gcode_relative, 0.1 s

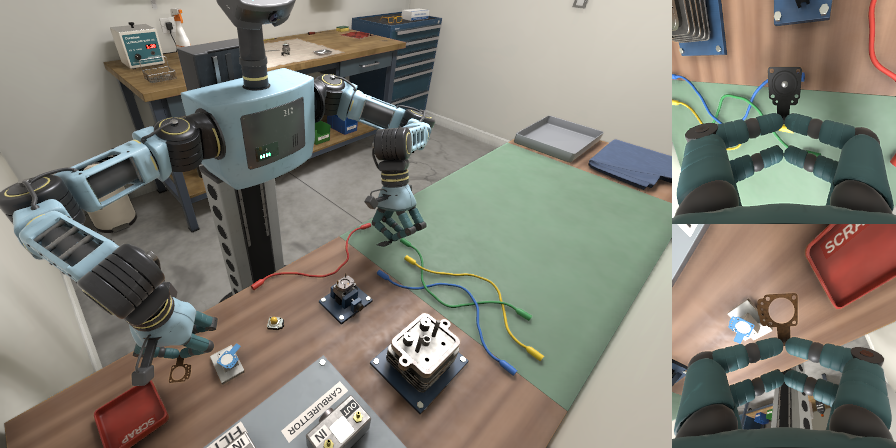R 404 -443 928, -13 17 -98, -68 -73 -3, 1, tips 19 -8 109, 19 9 109, -19 8 108, -19 -8 108. L 503 32 928, 33 -17 -93, -94 6 -35, 1, tips 19 8 109, 19 -9 109, -19 -8 108, -19 8 108. Base. Camera 804 -509 1460, -53 57 -63, 72 69 2

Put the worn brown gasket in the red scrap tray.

T1 G91 G1 X-1.7 Y-13.8 Z-7.5 A0.2 B1.0 C-2.4 S0.4
T2 G91 G1 X0.0 Y0.0 Z0.0 A0.0 B0.0 C0.0 S0.0
